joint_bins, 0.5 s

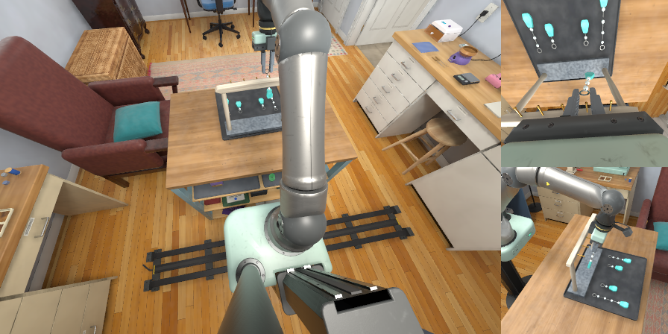R joints 3 41 -1 60 0 92 -6, 628 -41 265, -21 0 -98, 3 -100 0, 19. Torso joints 577. Camera -6 139 688, 44 -8 -89, -17 -98 0

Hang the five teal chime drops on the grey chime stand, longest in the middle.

128 129 127 128 127 137 128 39 128
